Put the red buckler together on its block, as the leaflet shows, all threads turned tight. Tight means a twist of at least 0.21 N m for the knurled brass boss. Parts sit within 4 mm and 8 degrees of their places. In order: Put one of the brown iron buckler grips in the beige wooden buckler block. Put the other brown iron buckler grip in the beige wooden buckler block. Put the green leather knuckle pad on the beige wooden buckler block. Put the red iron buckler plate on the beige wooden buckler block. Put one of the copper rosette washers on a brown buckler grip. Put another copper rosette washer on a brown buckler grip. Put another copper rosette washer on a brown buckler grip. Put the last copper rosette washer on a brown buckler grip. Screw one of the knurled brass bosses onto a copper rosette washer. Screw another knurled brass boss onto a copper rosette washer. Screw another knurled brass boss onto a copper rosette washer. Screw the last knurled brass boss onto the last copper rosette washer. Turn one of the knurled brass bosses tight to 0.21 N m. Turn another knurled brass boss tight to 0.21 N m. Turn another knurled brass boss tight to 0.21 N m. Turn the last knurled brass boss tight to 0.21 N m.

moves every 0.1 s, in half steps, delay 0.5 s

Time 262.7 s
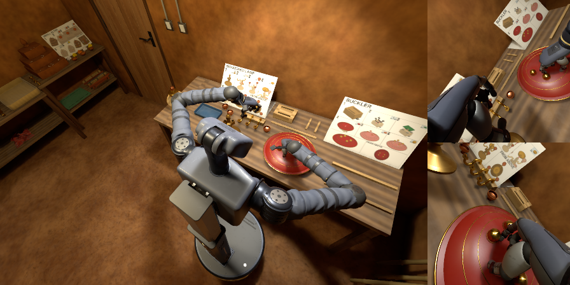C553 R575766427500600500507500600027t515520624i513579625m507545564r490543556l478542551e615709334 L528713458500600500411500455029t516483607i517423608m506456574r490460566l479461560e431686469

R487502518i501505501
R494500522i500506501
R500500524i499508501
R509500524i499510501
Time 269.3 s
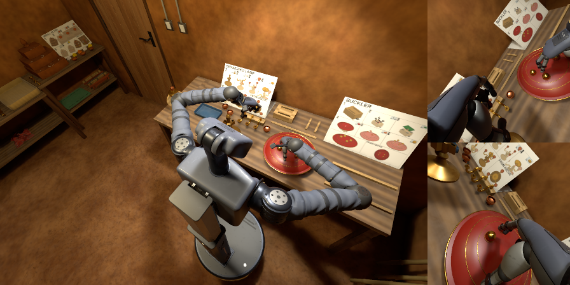C553 R573755423500600500506500600096t515488623i524604625m506604626r490540566l479539560e617704331 L528713457500600500411500455029t516483607i517423608m506456574r490460566l479461560e431686469

R498504514500464500500t500512500i500489500m500490500e500488515
R497504516499464502500t500510500i500495500m500495500
R499504517502464501500t500503500i500497500m500497500
R500506515502462501500t500502500i500499500
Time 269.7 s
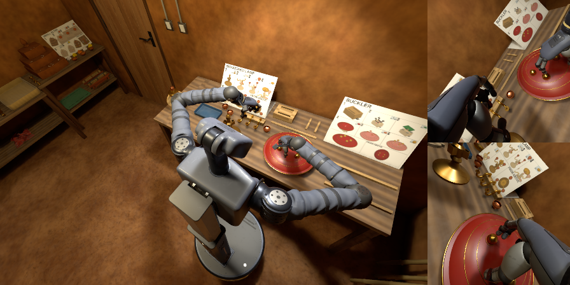C553 R573756425500600500489500599068t515504625i524588625m506588625r490540566l479539560e617703332 L528713457500600500411500455029t516483607i517423608m506456574r490460566l479461560e431686469

R498506514500462500500t500502500i500497500m500497500l500500499
R498504514500464500500t500501500i500499500m500499500
R499504517500464500500i500501500
R499504517500464500500i500501500
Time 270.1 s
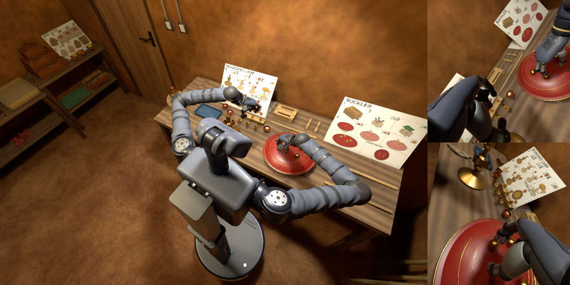C553 R572757428500600499463501593042t515517624i524575625m506575625r490540566l479539560e616701335 L528713457500600500411500455029t516483607i517423608m506456574r490460566l479461560e431686469

R498504514500466500500
R497504512500472500500l500500501
R498504508500478500500
R499502506502484501500
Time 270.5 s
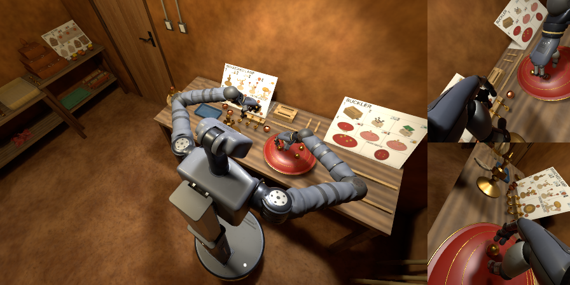C553 R572758432500600500439500579038t515520624i524573626m506573625r490540566l479539559e615703340 L528713457500600500411500455029t516483607i517423608m506456574r490460566l479461560e431686469

R500500504500490500500
Re499490506
hold
hold
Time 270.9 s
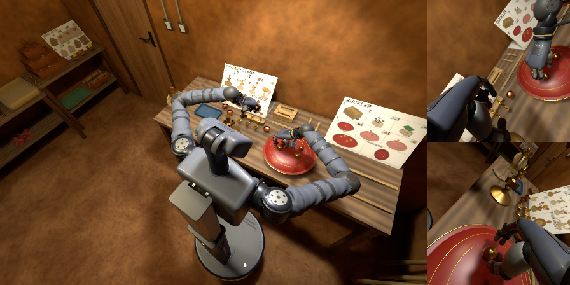C553 R571759435500600499421500562039t515520624i524574626m506573625r490540566l479539559e613705347 L528713457500600500411500455029t516483607i517423608m506456574r490460566l479461560e431686469

hold
hold
R501500498
R501502498
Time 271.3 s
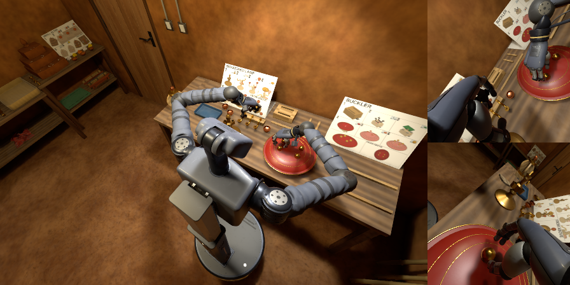C553 R571759436499600499416500555039t515520624i524574626m506573625r490540566l478539560e612705349 L528713457500600500411500455029t516483607i517423608m506456574r490460566l479461560e431686469

hold
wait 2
R500508500
R502518501
R502524501
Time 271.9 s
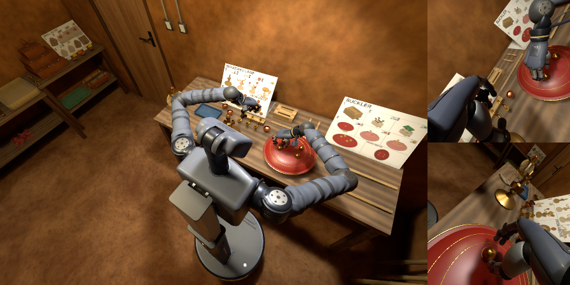C553 R571759436500600499417500555039t515520624i524574626m506573625r490540566l478539560e612705349 L528713457500600500411500455029t516483607i517423608m506456574r490460566l479461560e431686469

R500524500
R500524500503500499500
R501520498
R501510498
hold
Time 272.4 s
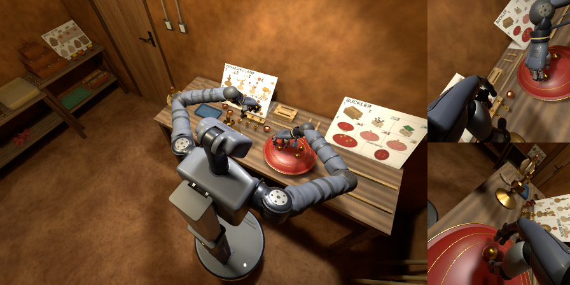C553 R572761436500600499417500555039t515520624i524574626m506573625r490540566l478539560e611706349 L528713457500600500411500455029t516483607i517423608m506456574r490460566l479461560e431686469

hold
hold
hold
hold
